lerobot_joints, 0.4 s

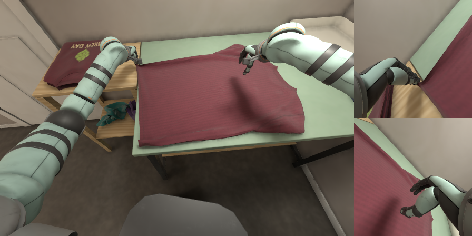R joints 82 53 -62 86 70 -67 65, 684 -164 102, 14 3 -99, 97 18 14, 46, tips 13 10 104, 18 68 106, 4 69 105. L joints 57 37 -16 67 40 -67 45, 740 314 42, 25 3 -97, -96 -12 -26, 0, tips 10 -40 104, 18 -38 104, 3 -43 107. Torso joints 177. Base. Camera 181 12 478, 52 11 -85, 15 -99 -3
{"right_j1.pos": 81.5, "right_j2.pos": 53.3, "right_j3.pos": -62.4, "right_j4.pos": 85.5, "right_j5.pos": 70.5, "right_j6.pos": -66.7, "right_j7.pos": 65.3, "right_grip.pos": 57, "right_thumb_x.pos": 12.7, "right_thumb_y.pos": 10.0, "right_thumb_z.pos": 104.2, "right_index_x.pos": 17.8, "right_index_y.pos": 68.2, "right_index_z.pos": 105.7, "right_middle_x.pos": 3.5, "right_middle_y.pos": 68.8, "right_middle_z.pos": 105.3, "left_j1.pos": 57.1, "left_j2.pos": 36.6, "left_j3.pos": -16.2, "left_j4.pos": 67.3, "left_j5.pos": 40.5, "left_j6.pos": -66.6, "left_j7.pos": 44.6, "left_grip.pos": 0, "left_thumb_x.pos": 9.8, "left_thumb_y.pos": -40.3, "left_thumb_z.pos": 104.1, "left_index_x.pos": 18.0, "left_index_y.pos": -37.9, "left_index_z.pos": 104.0, "left_middle_x.pos": 3.4, "left_middle_y.pos": -43.1, "left_middle_z.pos": 107.1, "t1.pos": 176.8, "forward.pos": 0.0, "left.pos": 0.0, "turn_left.pos": 0.0}

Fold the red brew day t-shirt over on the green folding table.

{"right_j1.pos": 81.5, "right_j2.pos": 53.3, "right_j3.pos": -62.4, "right_j4.pos": 85.5, "right_j5.pos": 70.5, "right_j6.pos": -66.7, "right_j7.pos": 65.3, "right_grip.pos": 57, "right_thumb_x.pos": 12.6, "right_thumb_y.pos": 10.1, "right_thumb_z.pos": 104.2, "right_index_x.pos": 17.8, "right_index_y.pos": 68.0, "right_index_z.pos": 105.7, "right_middle_x.pos": 3.7, "right_middle_y.pos": 69.5, "right_middle_z.pos": 105.1, "left_j1.pos": 57.8, "left_j2.pos": 36.6, "left_j3.pos": -16.8, "left_j4.pos": 66.2, "left_j5.pos": 42.3, "left_j6.pos": -65.0, "left_j7.pos": 41.4, "left_grip.pos": 0, "left_thumb_x.pos": 16.9, "left_thumb_y.pos": -72.3, "left_thumb_z.pos": 86.0, "left_index_x.pos": 14.4, "left_index_y.pos": -19.4, "left_index_z.pos": 93.2, "left_middle_x.pos": 4.4, "left_middle_y.pos": -29.0, "left_middle_z.pos": 98.7, "t1.pos": 176.7, "forward.pos": 8.5, "left.pos": -21.3, "turn_left.pos": 2.0}
